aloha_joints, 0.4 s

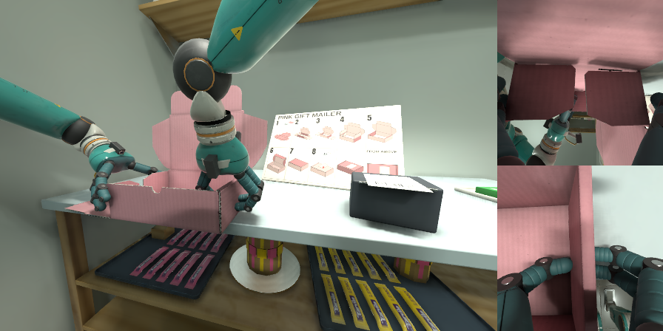R joints 149 14 -115 92 -87 55 18, 486 132 820, 42 0 -91, -1 -100 0, 17, tips 0 -17 128, 12 17 130, -12 17 130. L joints 92 96 -88 83 -17 70 -18, 491 345 835, 1 -81 -59, 100 1 0, 126, tips 0 94 133, 12 -92 134, -12 -93 135. Torso joints 364. Base. Head 14 8. Camera 182 22 946, 96 24 -14, 24 -97 0
[1.602, 1.674, -1.538, 1.447, -0.301, 1.225, -0.317, 1.00, 0.000, 0.094, 0.133, 0.012, -0.092, 0.134, -0.012, -0.093, 0.135, 2.601, 0.242, -2.002, 1.607, -1.510, 0.959, 0.318, 0.14, 0.000, -0.017, 0.128, 0.012, 0.017, 0.130, -0.012, 0.017, 0.130, 0.364, 0.000, 0.000, 0.000, 0.244, 0.140]

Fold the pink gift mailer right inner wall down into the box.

[1.602, 1.674, -1.538, 1.447, -0.301, 1.225, -0.317, 1.00, 0.000, 0.094, 0.133, 0.012, -0.093, 0.135, -0.012, -0.093, 0.135, 2.602, 0.238, -2.003, 1.604, -1.507, 0.963, 0.315, 0.00, 0.000, -0.003, 0.121, 0.012, 0.003, 0.124, -0.012, 0.005, 0.125, 0.364, 0.000, 0.000, 0.000, 0.244, 0.140]
